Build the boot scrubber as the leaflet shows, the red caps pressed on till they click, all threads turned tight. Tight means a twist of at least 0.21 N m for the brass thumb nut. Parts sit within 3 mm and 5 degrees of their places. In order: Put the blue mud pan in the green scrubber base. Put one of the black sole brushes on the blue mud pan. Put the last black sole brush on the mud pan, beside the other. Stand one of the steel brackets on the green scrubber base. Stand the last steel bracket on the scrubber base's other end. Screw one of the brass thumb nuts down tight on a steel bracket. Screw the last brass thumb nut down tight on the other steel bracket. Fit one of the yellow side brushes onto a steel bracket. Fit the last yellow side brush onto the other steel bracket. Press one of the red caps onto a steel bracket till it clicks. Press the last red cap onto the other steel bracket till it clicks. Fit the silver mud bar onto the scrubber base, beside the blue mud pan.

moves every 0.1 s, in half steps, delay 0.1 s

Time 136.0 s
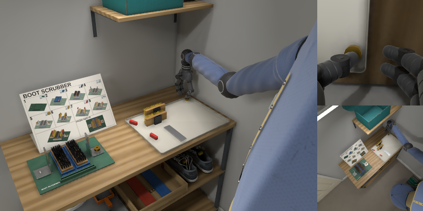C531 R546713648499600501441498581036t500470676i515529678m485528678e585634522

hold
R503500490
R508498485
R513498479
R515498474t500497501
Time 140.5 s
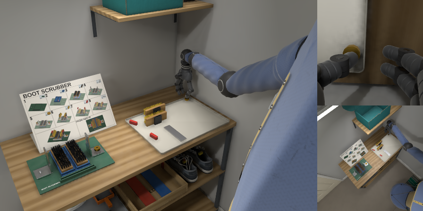C531 R546713649499600502441498581036t500470676i515529678m485528678e585633523

Rt500500501
hold
hold
R503498490
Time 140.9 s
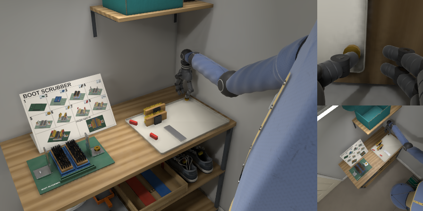C531 R546713649499600501441498581036t500470676i515529678m485528678e584633523

R506498485
R513498479
R515498476t500497501
R515498474
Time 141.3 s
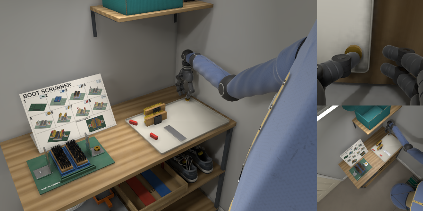C531 R548713646499600502441498581034t500472676i515529678m485528678e586639519

R511498475t500496501
R508498485
Rt500496501
hold
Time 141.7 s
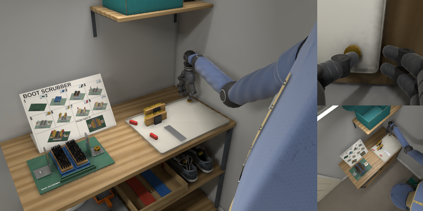C531 R550713643499600502441498581035t500471677i515529678m485528678e587642516

hold
R508486483t500501500i500498499m500499500
R516476472502500502500t500507498i500494498m500495499
R521480464504500502500t500514496i500490497m500491498
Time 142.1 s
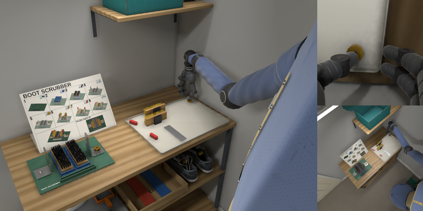C531 R552711641499600502441497581033t500472676i515527678m485527678e587646513

R520490466t500516495i500488497m500488497
R513496477t500495502i500503502m500502501
R505498491500500500500m500506502
hold
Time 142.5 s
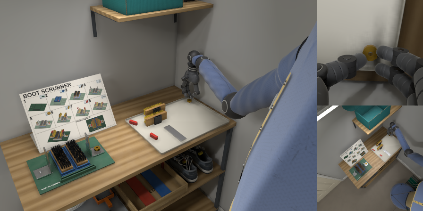C531 R554711637498600503441496581025t500476676i515523678m485523677e588652508

R500496498
R500496498i500501500
R501510494
R501524494
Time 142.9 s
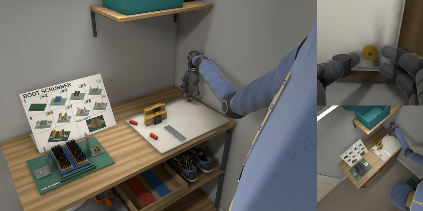C531 R554712637498600503441496581031t500472677i515526678m485526678e589652508

R501528494
R502522496
hold
R500500498
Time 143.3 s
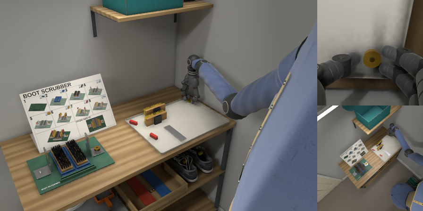C531 R555717636498600503441496581031t500472677i515526678m485526678e589652508

R500500498502498502500
hold
R501502496
Rt500504500i500495500m500496500
Rt500505500i500494500m500495500
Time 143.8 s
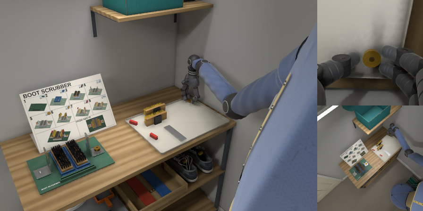C531 R555717636497600503441496580031t500472677i515526678m485526678e589652508

Rt500505500i500494500m500495500
Rt500505500i500494500m500495500
Rt500505500i500494500m500495500
Rt500501500i500499500m500495500
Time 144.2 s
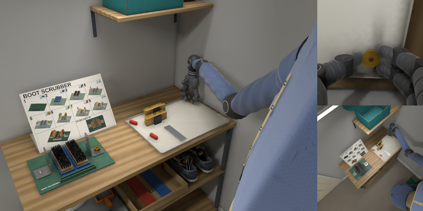C531 R555717636497600503441496580021t500476677i515520679m485520678e589652508

Ri500500499m500495500
Rt500504499i500495498m500498499
Rt500509497i500491497m500495498
Rt500514495i500488496m500492496
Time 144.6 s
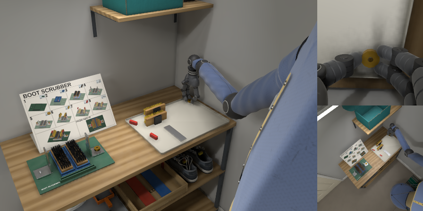C531 R555717637497600503440496580019t500476677i515518678m485517678e589652508

Rt500515494i500489496m500491496
Rt500514495
hold
Ri500489496
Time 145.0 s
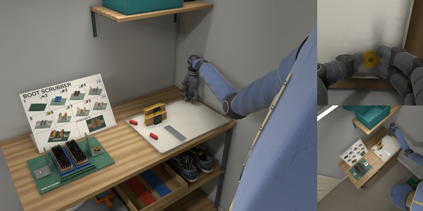C531 R555717637497600503440496580017t500478676i515517678m485517677e589652508

hold
R499494496
R497470494
R491442491502500502500
R469426476503500508500
R445430459502498514500
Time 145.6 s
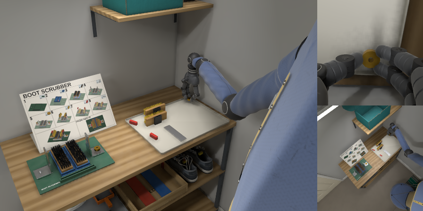C531 R553710636496600504440494580017t500478676i515517678m485517677e586654505

R424450444503498521500
R415466439505498523500
R409476436507498523500
R409476438509498521500
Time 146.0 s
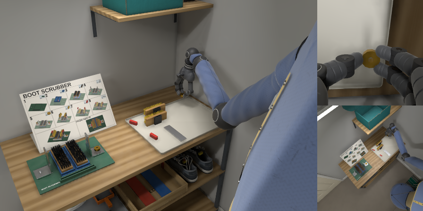C531 R536700624480598508441482579016t500478676i515517678m485517677e571661491

R411478436509496521500
R412476434509496521500
R411476436511498522500
R411476436513498522500
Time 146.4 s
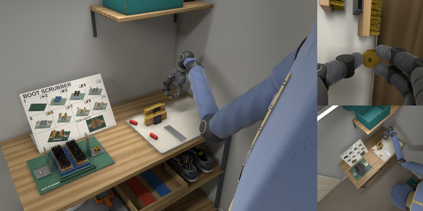C531 R517696611465592515444466576016t500478676i515517678m485517677e556665474

R413478437516498520500
R411478436516496518500
R411478436516496516500
R411476436518498518500
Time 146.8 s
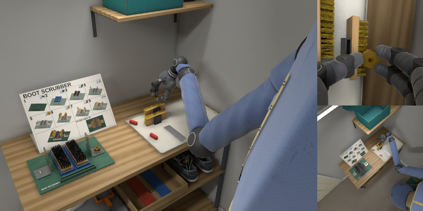C531 R497691598452584524448451570016t500478676i515517678m485517677e544668456

R412476434518498518500
R412476434520498517500
R411478436520498515500
R411478436523496513500
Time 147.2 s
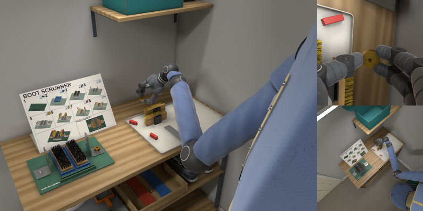C531 R477686585442574534454435561016t500478676i515517678m485517677e540671437

R413478439523496513500e539532450
R412480434523496513500e557538463
R414478435521498511500e556534473
R412478434519496508500e560532489
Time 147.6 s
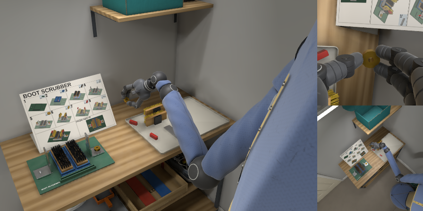C531 R458682572436563544458423549016t500478676i515517678m485517677e551679428

R412482430517496508500e549524496
R416484429513494506500
R417484425506494503500
R421486425500492500500
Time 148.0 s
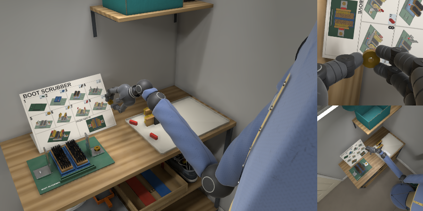C531 R439678558432555548460417539016t500478676i515517678m485517677e558682426

R421486422494492499500e483492504
R426490418486492496500e482490516
R432494415479490491500
R436496413474488485500
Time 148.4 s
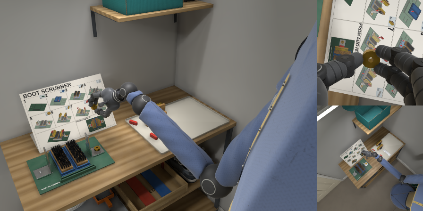C531 R422677541431560541456421542016t500478676i515517678m485517677e553680427

R435496411470488480500
R435498411471488476500
R437498411473488472500
R437496409477488471500
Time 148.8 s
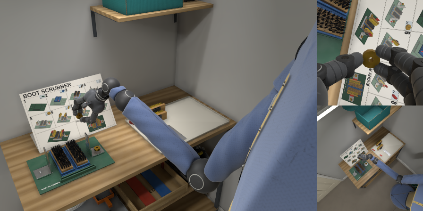C531 R408678522439576521442438553016t500478676i515517678m485517677e539672428

R437496411480488469500
R435498411482488465500
R435498411486488464500
R435498411492488465500
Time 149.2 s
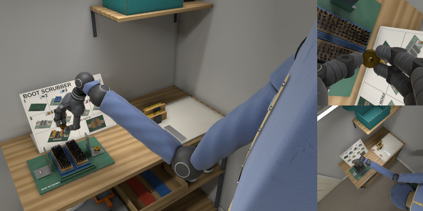C531 R394679502458591505425462554016t500478676i515517678m485517677e526661436

R433498407496488465500
R435500409499490464500
R440514414500490466500
R449534425504490470500
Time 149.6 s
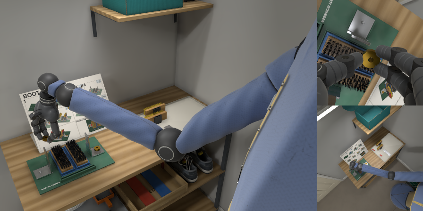C531 R380680483484599501414485548016t500478676i515517678m485517677e509644440

R466564447504494482500
R485584476503498492500
R499590492
R501574496
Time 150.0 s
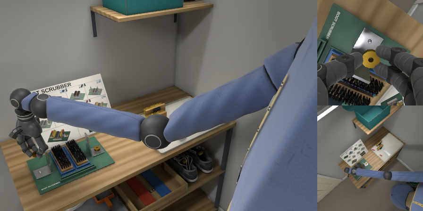C531 R374696475497600503411496545016t500478676i515518678m485517677e503637440

R502562498
R502546498
R502524498
hold
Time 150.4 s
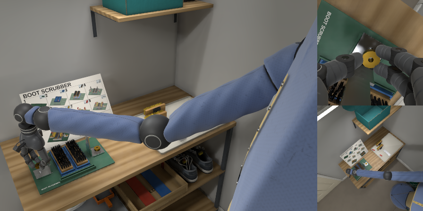C531 R374708474496600502411496545016t500478676i515518678m485517677e504638439

hold
hold
hold
hold
R502498498
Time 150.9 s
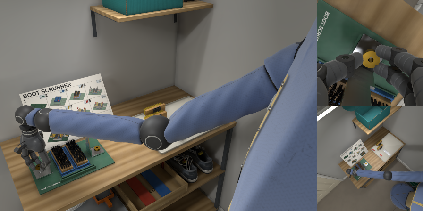C531 R374709474496600502411495545016t500478676i515518678m485517677e504638439

hold
hold
R501498496
hold
hold
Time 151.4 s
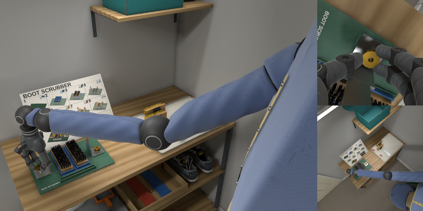C531 R374709474496600502411495545016t500478676i515518678m485517677e504638439

R502498500
R502502500498500502500
R500506500
R500508498
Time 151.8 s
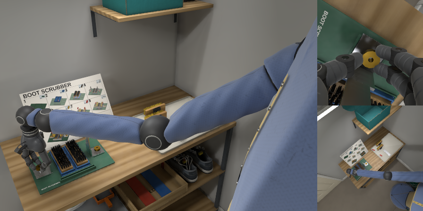C531 R374710475495600501411495545016t500478676i515518678m485517677e504638439

R500506498
R502506498
R502506498
R502508496
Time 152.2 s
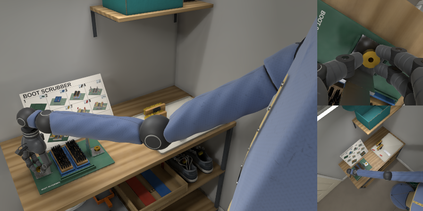C531 R374712475495600501411495545016t500478676i515518678m485517677e504638439

R502506496
Rt500513496m500490496
hold
hold
R502500496500510500500
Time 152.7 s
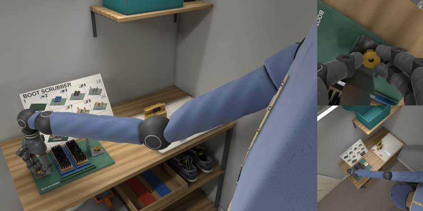C531 R374713475495600501411495545016t500479676i515518678m485517677e504638439

R502500496500520500500
R502500496502528500500
R502500496502532500500
R502500498500532500500
